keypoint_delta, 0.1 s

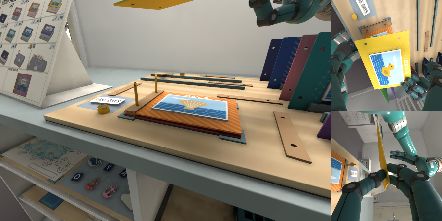R 122 -82 243, -94 0 -34, 0 -100 1, 0, tips 0 -8 144, 12 7 146, -12 5 145. L -11 -121 251, 23 97 4, 63 -18 76, 126, tips 0 82 141, 12 -81 143, -12 -81 143. Base. Head 13 25. Camera 898, 0 42 91, 100 0 0

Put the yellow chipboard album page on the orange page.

R500500501499500500499500499t500523487i500476486m500485492 L503511495485498518524498491t500500500i500500500m500500500 B500500500
